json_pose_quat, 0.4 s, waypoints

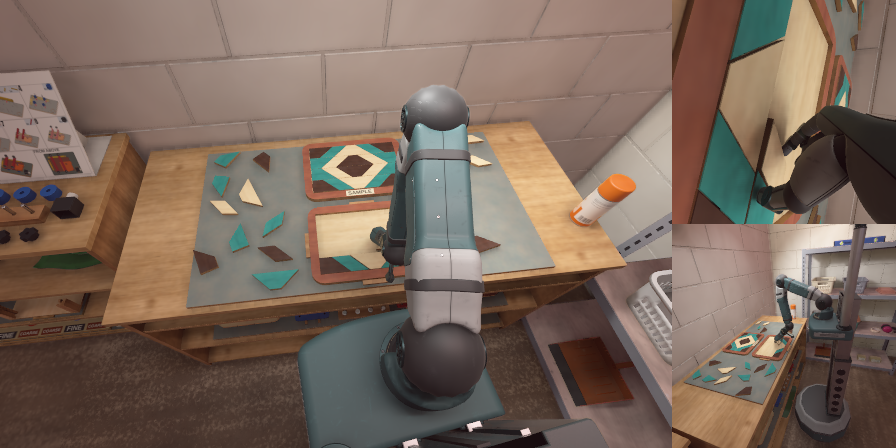R 448 -124 41, 21 -62 -76, 81 54 -22, 30, tips 15 16 125, 15 78 126, 6 44 73. Base. Head -13 57. Camera 8 158 906, 53 -12 -84, -22 -98 0
{"arm": {"position": [0.448, -0.124, 0.041], "rotation": [0.242, 0.407, 0.845, -0.249], "gripper": 0.030, "thumb": [0.015, 0.016, 0.125], "index": [0.015, 0.078, 0.126], "middle": [0.006, 0.044, 0.073]}, "base": [0.000, 0.000, 0.000], "head": [-0.220, 1.001]}

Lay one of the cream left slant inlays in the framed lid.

{"arm": {"position": [0.438, -0.127, 0.041], "rotation": [0.253, 0.403, 0.842, -0.254], "thumb": [0.016, 0.015, 0.125], "middle": [0.006, 0.043, 0.074]}}
